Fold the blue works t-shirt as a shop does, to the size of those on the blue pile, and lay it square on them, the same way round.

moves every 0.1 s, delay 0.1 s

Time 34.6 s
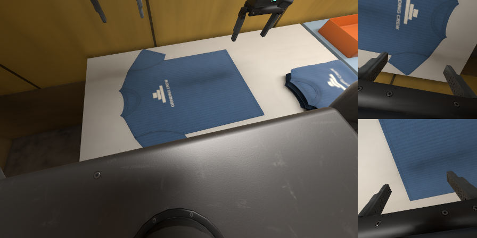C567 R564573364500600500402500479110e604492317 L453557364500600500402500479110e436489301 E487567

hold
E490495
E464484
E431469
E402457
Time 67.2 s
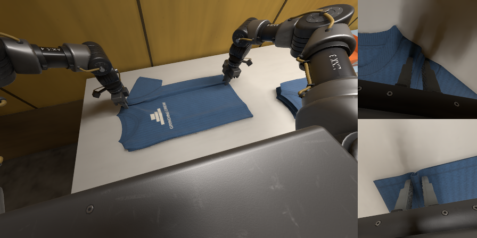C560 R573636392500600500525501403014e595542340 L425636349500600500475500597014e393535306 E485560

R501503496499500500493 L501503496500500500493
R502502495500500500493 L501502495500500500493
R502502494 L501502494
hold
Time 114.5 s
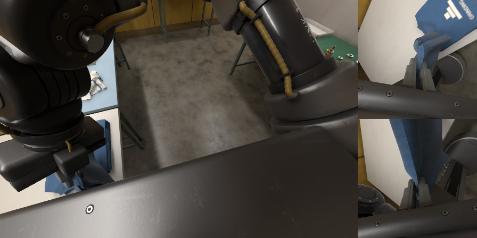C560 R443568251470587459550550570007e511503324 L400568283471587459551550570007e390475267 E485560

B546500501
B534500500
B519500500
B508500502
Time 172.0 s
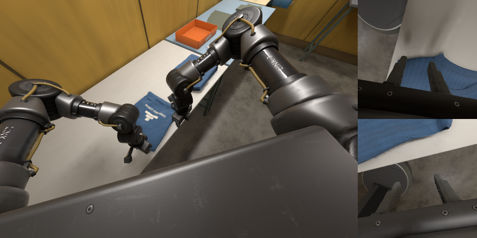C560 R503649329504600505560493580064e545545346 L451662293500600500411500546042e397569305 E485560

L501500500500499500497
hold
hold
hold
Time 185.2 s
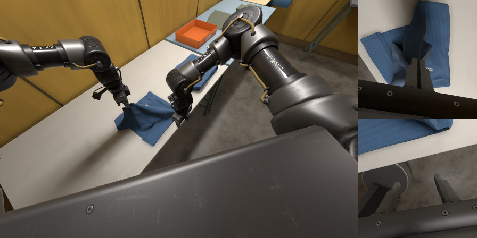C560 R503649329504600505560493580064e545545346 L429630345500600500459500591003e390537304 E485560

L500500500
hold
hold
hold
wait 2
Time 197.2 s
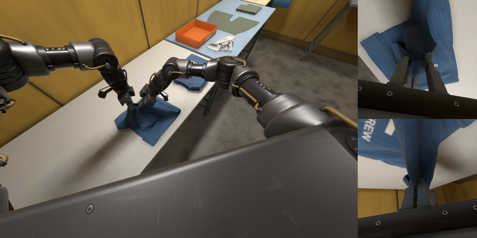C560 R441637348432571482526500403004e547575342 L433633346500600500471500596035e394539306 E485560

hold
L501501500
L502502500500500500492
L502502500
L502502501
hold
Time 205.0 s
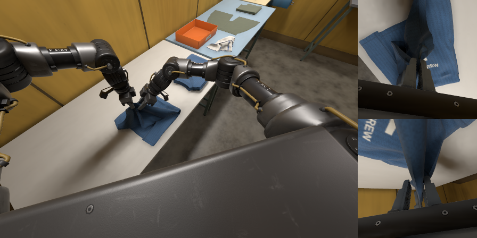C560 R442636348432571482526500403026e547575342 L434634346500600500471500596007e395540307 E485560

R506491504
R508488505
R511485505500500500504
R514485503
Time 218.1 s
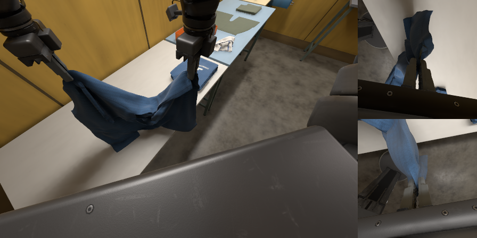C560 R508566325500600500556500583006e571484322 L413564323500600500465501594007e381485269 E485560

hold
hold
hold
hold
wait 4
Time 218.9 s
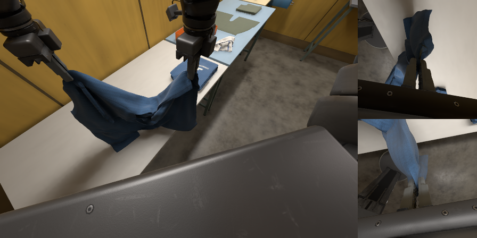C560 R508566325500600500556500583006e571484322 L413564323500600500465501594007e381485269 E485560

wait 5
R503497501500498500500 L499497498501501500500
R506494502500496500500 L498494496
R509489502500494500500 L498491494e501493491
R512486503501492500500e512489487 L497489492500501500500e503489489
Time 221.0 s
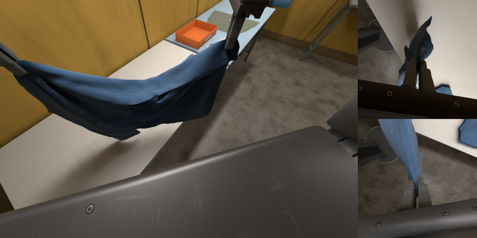C560 R534545333500600500502500600006e591473301 L405545307501600500472500596007e378475248 E485560

R522490508500487500500 L492489487500502501500
R522490506500487500500 L492490486499502501500
R521491505500489500500 L493491487e502494485
R518493504500491499500 L494493489500501500500e503494485
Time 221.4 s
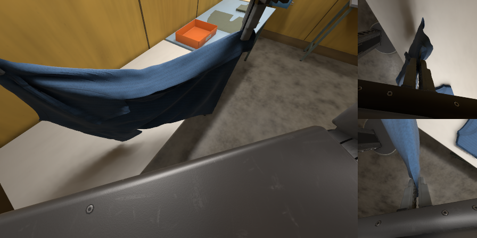C560 R543541335500600500486500599006e595472298 L402541302500600500474500596007e378474243 E485560

R513496504500493499500 L495495492e504494487
R509497503500495499500 L496496494e504495490
hold
hold
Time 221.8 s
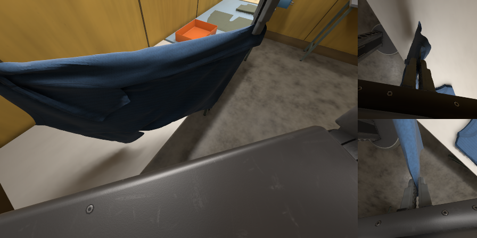C560 R549539337500600500476500597006e597472295 L400539299500600500475500597007e379471238 E485560

hold
hold
hold
hold
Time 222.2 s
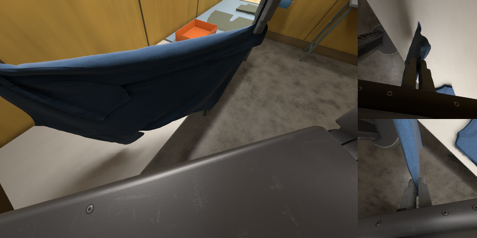C560 R549539337500600500476500597006e597472295 L400539299500600500475500597007e379471238 E485560

hold
hold
hold
hold
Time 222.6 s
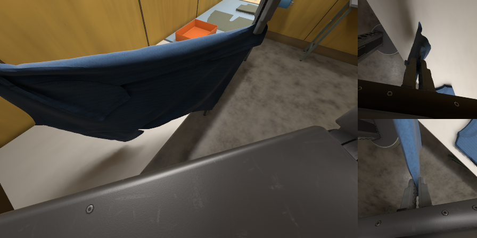C560 R549539337500600500476500597006e597472295 L400539299500600500475500597007e379471238 E485560

hold
hold
hold
hold
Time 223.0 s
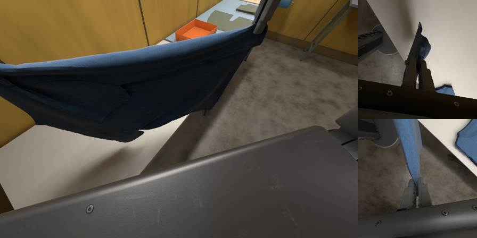C560 R549539337500600500476500597006e597472295 L400539299500600500475500597007e379471238 E485560

hold
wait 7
B500500501
B500500509
B500500522
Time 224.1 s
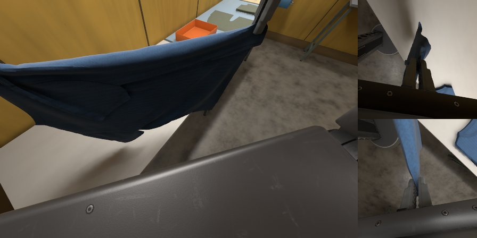C560 R549539337500600500476500597006e596472295 L400539299500600500475500597007e379471238 E485560

R499499500500499500500 L499500499 B500500536
L498500498 B500500547
L497500498 B500500557
B500500565
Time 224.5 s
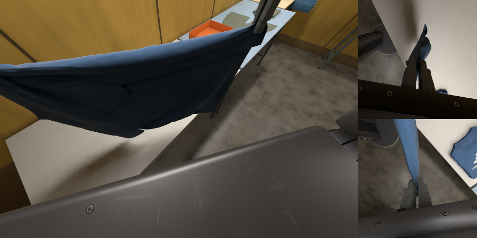C560 R548539337500600500475500597006e596472295 L399539298500600500475500597007e379471237 E485560

R499500500 B500500571
B500500576
L500500499 B500500577
B500500576
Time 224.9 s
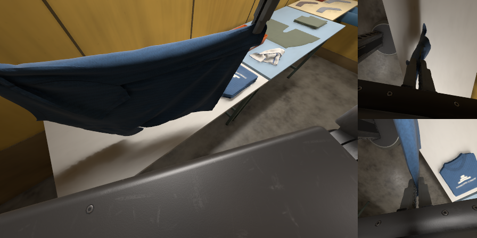C560 R548539337500600500475500597006e596472295 L399539298500600500475500597007e379471237 E485560

B500500574
L500499499 B500500570
B500500561
B500500552
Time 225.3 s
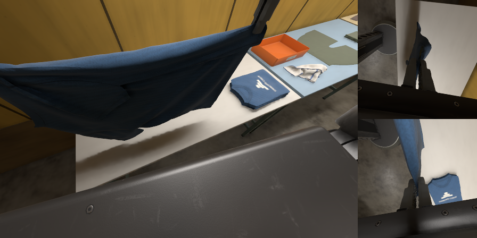C560 R548539337501600500475500597006e597472296 L399539298500600500475500597007e379471237 E485560

B500500543
R502500500 B500500530
R502500499 L502500501 B500500518
hold
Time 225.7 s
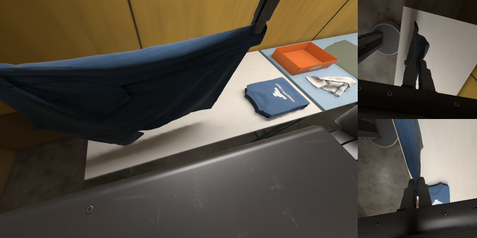C560 R548539337501600500475500597006e597472296 L399539298500600500475500597007e379471237 E485560

R503500500 L502499501
hold
hold
hold
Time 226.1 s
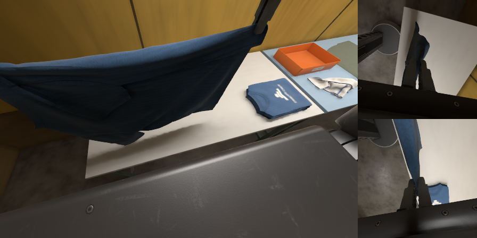C560 R549539337500600500475500597006e596472295 L400539299500600500475500597007e379471238 E485560

R499499499
hold
hold
hold
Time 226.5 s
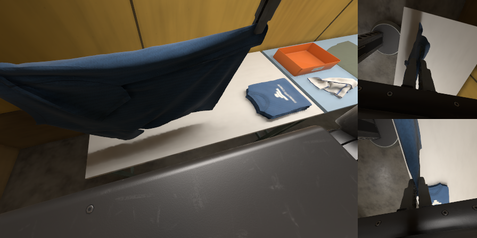C560 R549539337500600500475500597006e597472295 L400539299500600500475500597007e379471238 E485560

hold
hold
hold
hold
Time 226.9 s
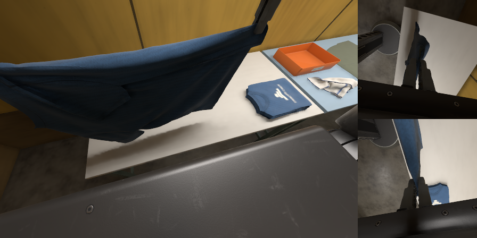C560 R549539337500600500475500597006e597472295 L400539299500600500475500597007e379471238 E485560

E502499
E515487
E539469
E558454
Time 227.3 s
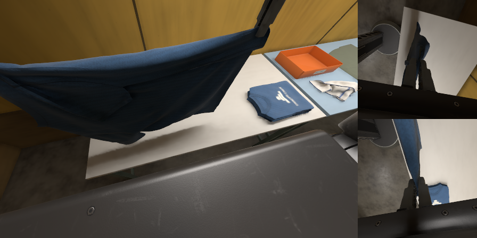C559 R552539335500600500478500598006e599472292 L402539301500600500478500597007e379472241 E487559

E559453
hold
hold
hold
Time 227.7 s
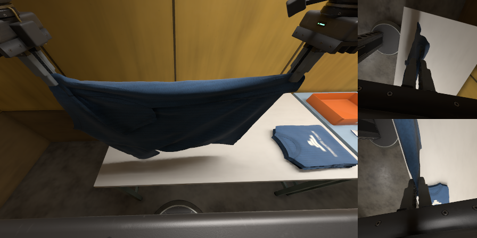C548 R574543317500600500500500600006e610476265 L420543318500600500500500600007e384475264 E500548

hold
hold
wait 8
R500500499 L500501498
R500499498 L500501497
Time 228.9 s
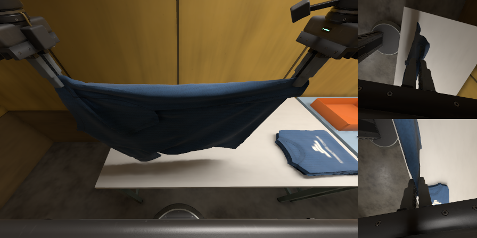C548 R574543317500600500501500600006e610476264 L420543318500600500500500600007e384476265 E500548

R501498496 L499502495
R501498494 L499503493
R501498493 L499504491
R501498493500499500500 L499505491
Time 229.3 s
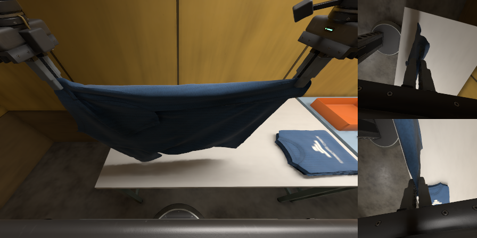C548 R575542315500600500501500600006e611476262 L420544316500600500500500600007e382477263 E500548

R501498493 L498505490
R501498493 L498505491
R500498493 L499504492500499500500
R500499494 L499504492
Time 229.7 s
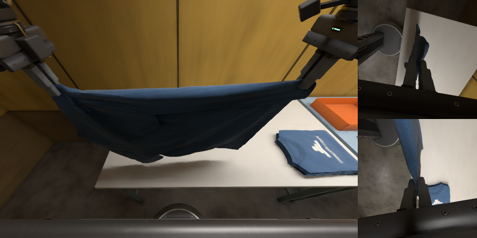C548 R575542312500600500500500600006e612476260 L419547312500600500500500600007e379478262 E500548

R501499495 L499503494
R501499497 L499502495
hold
L500500499
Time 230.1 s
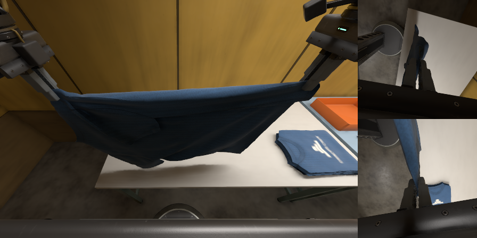C548 R575541311500600500500500600006e613476260 L419548310500600500499500600007e377479261 E500548

hold
hold
hold
hold
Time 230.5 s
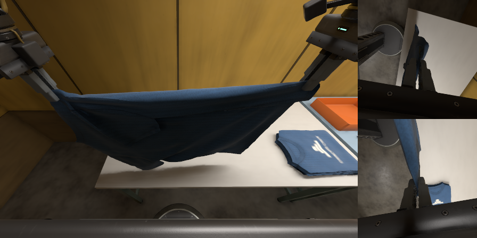C548 R575541311500600500500500600006e613476259 L419548310500600500500500600007e377479261 E500548

hold
hold
hold
hold
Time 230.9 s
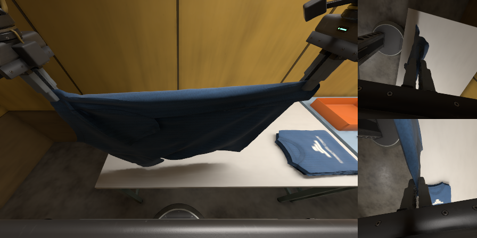C548 R575541311500600500500500600006e613476260 L419548310500600500500500600007e377479261 E500548

hold
hold
hold
hold
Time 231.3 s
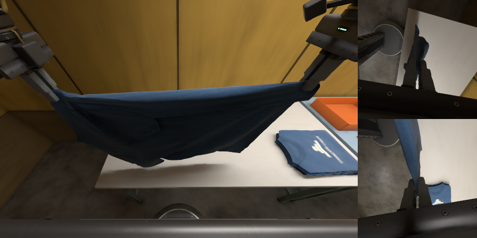C548 R575541311500600500500500600006e613476260 L419548310500600500500500600007e377479261 E500548

hold
hold
hold
hold
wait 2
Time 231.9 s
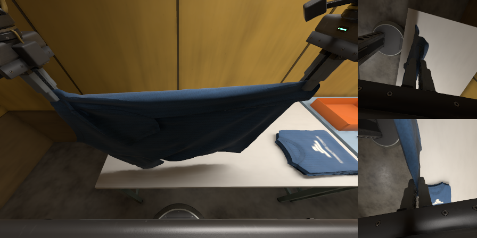C548 R575541311500600500500500600006e613476260 L419548310500600500500500600007e377479261 E500548

hold
hold
hold
hold
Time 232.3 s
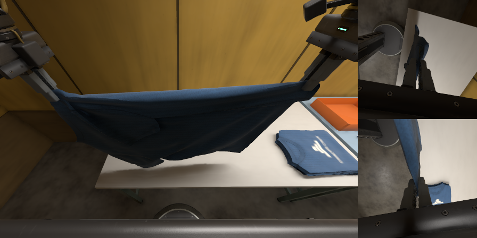C548 R575541311500600500500500600006e613476260 L419548310500600500500500600007e377479261 E500548

hold
R500502503 L500503504
R500504508 L500506509
R501508515 L500510515
R501511520 L500514520
R501515524 L500518524
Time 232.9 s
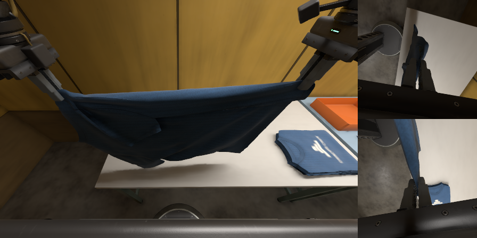C548 R575544315500600500500500600006e612477264 L419551314500600500500500600007e378480267 E500548

R501518527 L500521527e508506523
R501521529 L501524529e508507525
R500523529 L501526529e508510527
R500525529 L500527529e507512527
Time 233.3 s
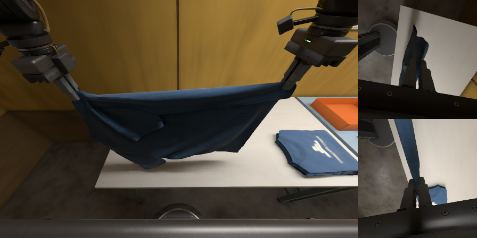C548 R575552326500600499500501600006e609481274 L420560326500600500499500600007e381484277 E500548

R501526529 L500527529
R501526529 L500528529
R501526529 L501528529e506519529
R500525530 L501526530e505522530
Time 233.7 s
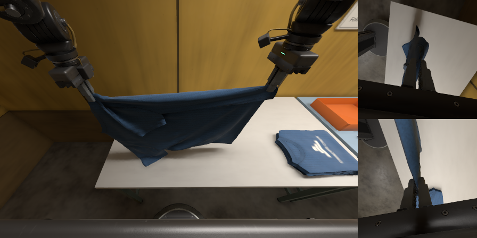C548 R576562338500600499500501600006e607487285 L420572338500600500499500600007e385490288 E500548

R501524531 L500524531
R501523532502500500500 L500523533501500500500
R501522534 L500522534502500500500
R501520535503500500500 L501520535503500500500e510523524
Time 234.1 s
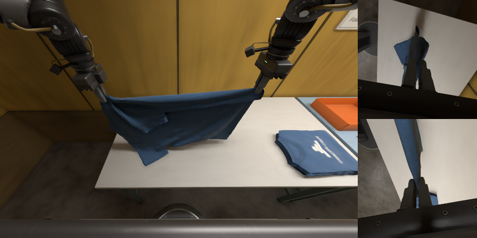C548 R576573351500600500500500600006e602493295 L421582351500600500500500600007e389498299 E500548

R501520535504500500500e490521523 L501519536504500500500
R500519535504499500500 L500520535504500500500
R500520535504500500500e490524522 L500520535504500501500e512521520
R501522534504500500500e491526522 L501522534504500501500e512526520
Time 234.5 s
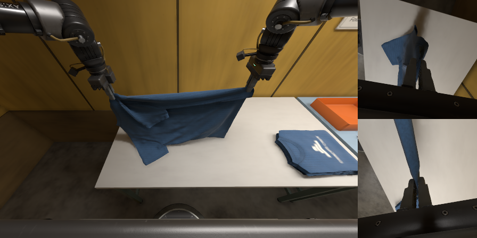C548 R576581366500600504499496600006e597502305 L421590365500600504500496600007e394507309 E500548

R501524532504500500500 L501524532504500500500
R501525531504500500500 L501525531504500500500
R500525530505500500500e491527518 L500525530505500500500e510527516
R501526529505500500500e492529517 L500526530505500500500e510529515
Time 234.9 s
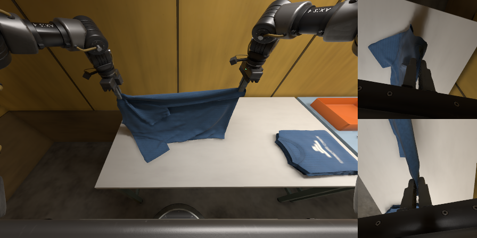C548 R577591379500600509500491600006e592513313 L421601379500600509500491600007e400518316 E500548

R501527529505500499500e490528515 L500527529505500500500e510530514
R501528528505500499500e489529515 L501527528505500500500e511530512
R500527526505500500500e490530513 L500527526505500500500
R500524522505500500500 L500524522505500500500
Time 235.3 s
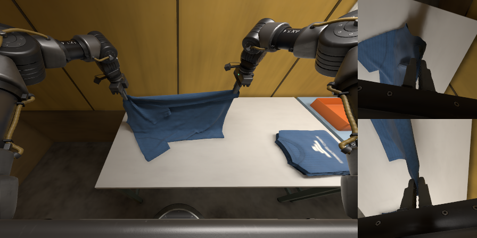C548 R577603391500599515500485599006e587525320 L422612390501599515500485599007e405530322 E500548

R501520518504500500500 L500520518504500500500
R501514512503500500500 L500514513503500500500
R500510508 L500510509503500501500
R500505504 L500505505
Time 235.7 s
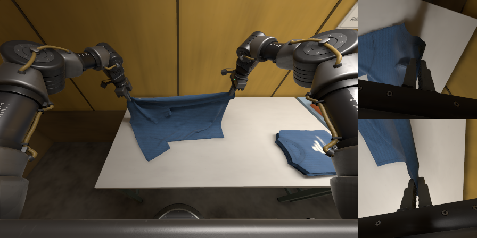C548 R577610398500598520500480598006e584532322 L422620397501598520500480598007e408537324 E500548

R500501502501500500500
hold
hold
hold
